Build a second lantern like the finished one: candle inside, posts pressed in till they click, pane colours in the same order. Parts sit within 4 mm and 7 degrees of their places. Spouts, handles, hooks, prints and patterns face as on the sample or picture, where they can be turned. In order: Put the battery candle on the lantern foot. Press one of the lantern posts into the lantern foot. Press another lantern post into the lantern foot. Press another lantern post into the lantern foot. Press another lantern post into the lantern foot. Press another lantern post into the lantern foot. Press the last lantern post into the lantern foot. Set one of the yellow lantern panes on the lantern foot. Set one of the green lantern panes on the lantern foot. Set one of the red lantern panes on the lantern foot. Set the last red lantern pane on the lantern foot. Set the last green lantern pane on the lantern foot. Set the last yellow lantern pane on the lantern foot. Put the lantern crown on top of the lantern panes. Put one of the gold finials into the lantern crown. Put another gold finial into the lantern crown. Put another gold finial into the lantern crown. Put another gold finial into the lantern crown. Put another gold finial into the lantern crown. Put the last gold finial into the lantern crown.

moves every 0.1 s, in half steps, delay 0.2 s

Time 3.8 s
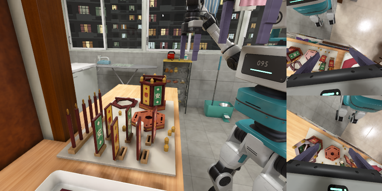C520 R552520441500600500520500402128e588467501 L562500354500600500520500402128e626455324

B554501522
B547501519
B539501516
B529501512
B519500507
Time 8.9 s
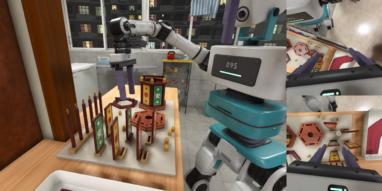C520 R486557390510599494458499409068e524487454 L558500329500600500530500404128e617462293

R544584475496526494500e493514501
R528578485496522494500
R515564492497518496500
R507544495498512499500
R503528499498506499500
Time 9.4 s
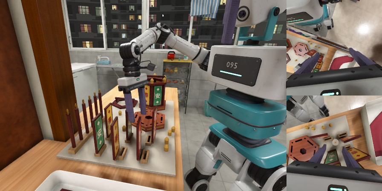C520 R497578383513599490438500421068e522490454 L558500329500600500530500404128e617462293

R500512500
hold
hold
hold
R500490496
R500482491
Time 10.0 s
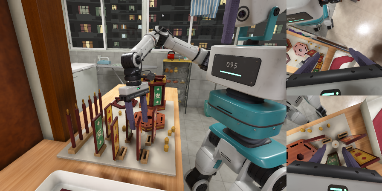C520 R498583383513598488435500424068e521492454 L558500329500600500530500404128e617462293

R501488489
R503502490
R501510494
R499514497
hold
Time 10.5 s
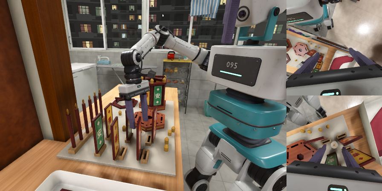C520 R498581381513598489435500424068e521492452 L558500329500600500530500404128e617462293

hold
hold
R503510499
R503522499
R505538498
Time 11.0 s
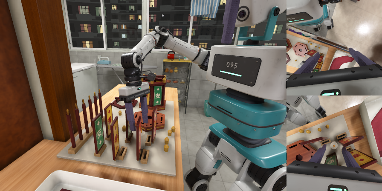C520 R498584380513598488435500424068e521493452 L558500329500600500530500404128e617462293

R506550496
R506550496e488532496
R504542497e490528497
R503528499e493520496
R503518499
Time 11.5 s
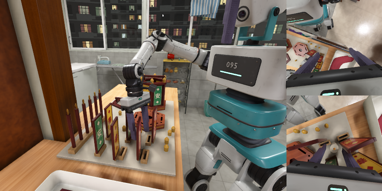C520 R499594380513598489435500424068e519498451 L558500329500600500530500404128e617462293

hold
hold
hold
R500500500502500501460
R500500500502500501460
R500500500500500500460
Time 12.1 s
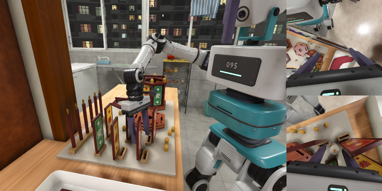C520 R500597380513598488435500424068e518500450 L558500329500600500530500404128e617462293

hold
R500500500500500500460
R500500500500500500490
R500492500500500500490
R500480500500498500490
